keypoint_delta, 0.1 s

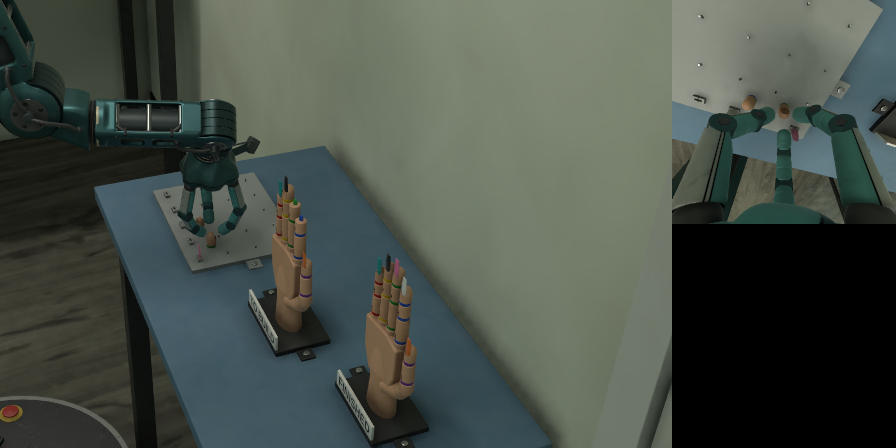R -160 1033 1430, 0 100 0, 24 0 -97, 25, tips 0 -21 152, 18 10 152, -18 10 152. Base. Camera 1088, 3 58 81, 100 -5 0

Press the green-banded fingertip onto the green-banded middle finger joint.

R500500500499500504501500496t500501500i499500499m500500500 B500500500
